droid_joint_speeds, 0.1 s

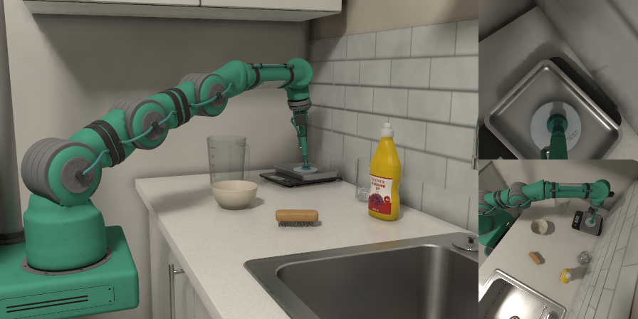R joints -28 67 -4 27 -27 92 118, 787 396 31, 20 11 -97, 88 -46 13, 0. Torso joints 514. Camera 80 -1001 345, 32 93 -18, 95 -32 0

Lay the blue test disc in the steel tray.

[0.00, -0.01, 0.02, 0.02, 0.01, -0.02, 0.01, 0.00, -0.001]
